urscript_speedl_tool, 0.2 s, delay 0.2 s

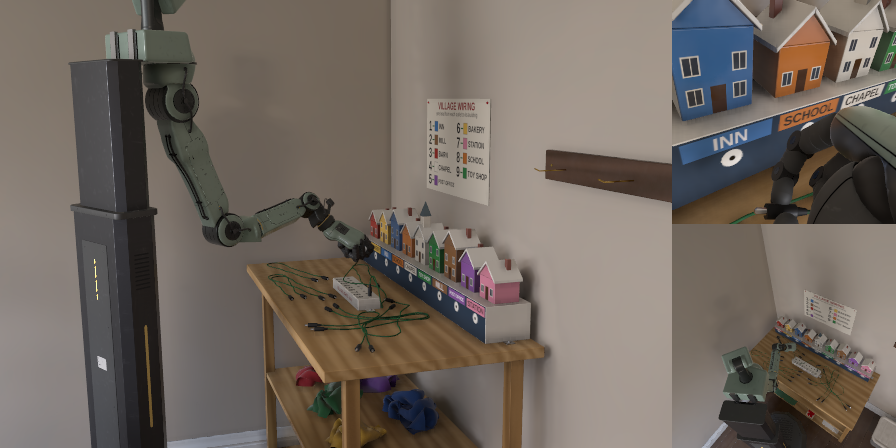R 72 545 2471, 27 88 38, 81 0 -58, 0, tips 20 42 128, 31 64 130, 8 54 75, -13 52 67. Base. Camera 613, 0 17 99, 100 2 0

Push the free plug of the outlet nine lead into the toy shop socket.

speedl(in_tool([0.000, 0.000, 0.000, 0.00, 0.00, 0.00]), a=5)
rq_move(255)
set_thumb([0.000, 0.000, 0.000])
set_index([0.000, 0.000, 0.000])
set_middle([0.000, 0.000, 0.000])
set_ring([0.000, 0.000, 0.000])
set_base([0.000, 0.000, 0.00])
